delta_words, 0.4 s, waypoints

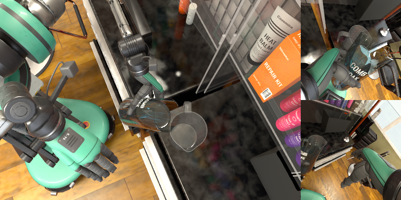R -125 644 84, 0 100 0, 81 0 -59, 96, tips 15 -12 123, 21 106 124, 4 106 125, -13 107 122, -28 104 102. L -8 873 225, -27 52 -81, -81 -57 -9, 96, tips 14 13 122, 20 -104 125, 3 -95 125, -13 -95 122, -27 -95 107. Camera 1030, 1 96 29, 100 -1 0

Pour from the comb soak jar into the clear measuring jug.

R left 1 tipaway 0 L left 4 up 2 tipleft 1 close 14t505458502i500526504m501514499r501508501l500500500
